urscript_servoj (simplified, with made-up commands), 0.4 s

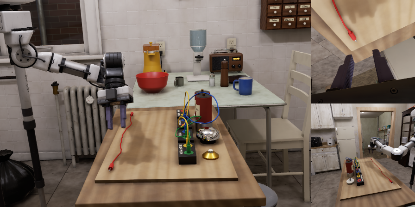R joints -28 67 74 108 -74 -80 -159, 710 -297 143, 12 -49 -86, 99 -4 16, 34. Torso joints 628. Camera 1022 -1301 496, -17 95 -26, 99 16 -4
servoj([-0.4925, 1.1749, 1.2969, 1.8812, -1.2857, -1.4026, -2.7668])
rq_move(176)
set_torso([0.628])

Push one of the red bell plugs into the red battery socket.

servoj([-0.3972, 1.0779, 1.3586, 1.7805, -1.2172, -1.3284, -2.9394])
